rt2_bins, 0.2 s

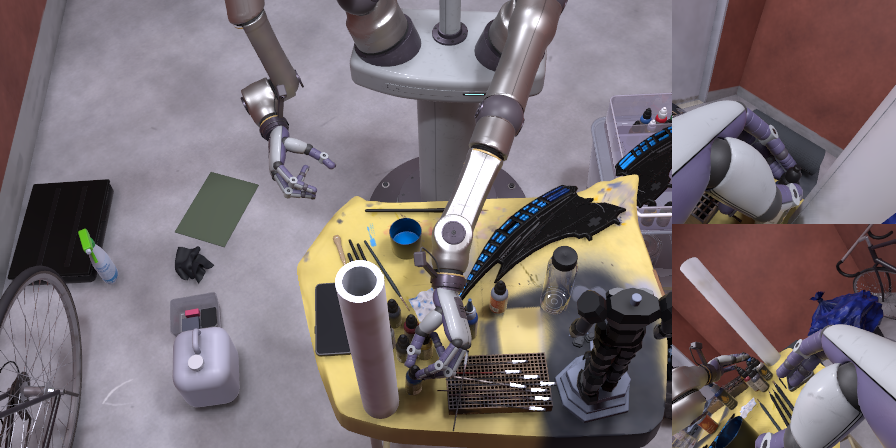R 522 -214 124, 30 92 -26, 95 -30 5, 65, tips 17 11 137, 26 92 138, 5 92 138, -11 31 88. L 907 47 97, 66 -55 -51, -65 -76 -2, 14, tips 17 -36 137, 24 -66 137, 5 -67 138, -11 -27 74. Camera 1478 159 1423, -53 -20 -82, -19 98 -11

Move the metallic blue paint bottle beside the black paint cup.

0 128 128 128 128 128 128 98 128 128 128 128 128 128 128 128 128 128 128 128 127 129 134 128 128 128 254 128 125 127 128 129 128 128 129 128 128 128 127
